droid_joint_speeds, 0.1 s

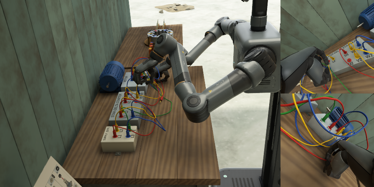R joints 14 83 -42 130 22 -58 66, 516 -301 2, 8 -16 -98, 100 2 8, 0, tips 18 37 108, 24 52 109, 6 45 63, -14 43 57. L joints 55 37 -46 119 30 -115 75, 557 81 176, 3 11 -99, -97 -25 -5, 3, tips 17 -33 107, 25 -60 109, 6 -44 75, -13 -40 67. Torso joints 583. Base. Camera 361 1353 814, 15 -87 -47, -99 -12 -10

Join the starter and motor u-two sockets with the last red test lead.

[-0.08, 0.18, 0.09, 0.17, 0.06, 0.02, 0.04, 1.00, 0.000, 0.010, -0.005, 0.000, 0.000, 0.000, 0.000, 0.000, 0.000, 0.000, 0.000, 0.000, 0.00, 0.18, -0.01, 0.08, 0.16, 0.18, 0.15, 0.87, 0.005, 0.015, 0.000, 0.005, -0.015, 0.000, 0.000, 0.000, 0.000, 0.000, 0.000, 0.000, 0.001, 0.000, 0.000, 0.00]
